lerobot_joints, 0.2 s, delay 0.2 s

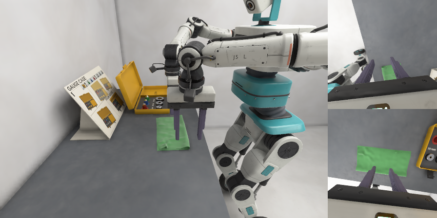R joints 108 -8 -116 66 -62 72 -111, 476 80 126, 0 0 -100, -4 -100 0, 50. L joints 119 65 -121 97 109 -82 113, 451 355 163, -1 -14 -99, 100 -8 0, 60. Torso joints 337. Base. Camera 546 845 497, -3 -90 -43, -100 5 -3
{"right_j1.pos": 107.6, "right_j2.pos": -8.4, "right_j3.pos": -116.0, "right_j4.pos": 66.4, "right_j5.pos": -61.6, "right_j6.pos": 72.5, "right_j7.pos": -111.2, "right_grip.pos": 39, "left_j1.pos": 119.1, "left_j2.pos": 65.3, "left_j3.pos": -120.8, "left_j4.pos": 97.3, "left_j5.pos": 108.7, "left_j6.pos": -81.6, "left_j7.pos": 113.0, "left_grip.pos": 47, "t1.pos": 336.9, "forward.pos": 0.0, "left.pos": 0.0, "turn_left.pos": 0.0}

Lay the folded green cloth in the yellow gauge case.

{"right_j1.pos": 98.5, "right_j2.pos": -10.3, "right_j3.pos": -120.2, "right_j4.pos": 63.6, "right_j5.pos": -66.7, "right_j6.pos": 66.4, "right_j7.pos": -112.8, "right_grip.pos": 62, "left_j1.pos": 119.1, "left_j2.pos": 65.3, "left_j3.pos": -120.8, "left_j4.pos": 97.3, "left_j5.pos": 108.7, "left_j6.pos": -81.6, "left_j7.pos": 113.0, "left_grip.pos": 47, "t1.pos": 336.9, "forward.pos": 0.0, "left.pos": 0.0, "turn_left.pos": 0.0}
